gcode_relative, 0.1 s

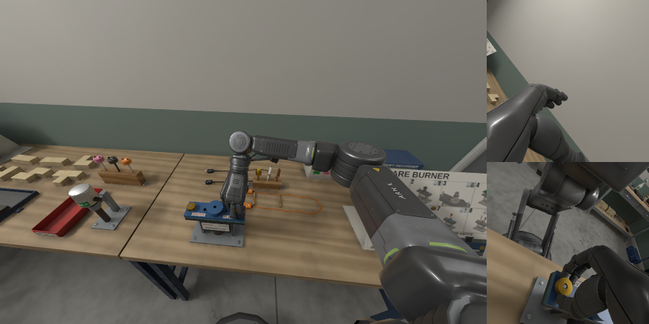R 396 -95 973, 0 0 -100, -88 47 0, 20, tips 14 29 124, 25 65 125, 6 64 124, -10 41 58, -21 41 52. L 333 186 1447, 71 -70 -8, -70 -68 -19, 96, tips 15 12 123, 21 -106 124, 4 -106 125, -13 -107 122, -28 -104 102. Base. Head -15 38. Camera 82 -21 1437, 75 -21 -63, -26 -97 1

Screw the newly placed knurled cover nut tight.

T1 G91 G1 X0.0 Y0.0 Z0.0 A-0.1 B0.0 C-10.3 S5.4
T1 M100 (thumb) 0.5 -1.9 0.9
T1 M100 (index) 0.2 0.9 0.9
T1 M100 (middle) 0.1 1.6 0.8
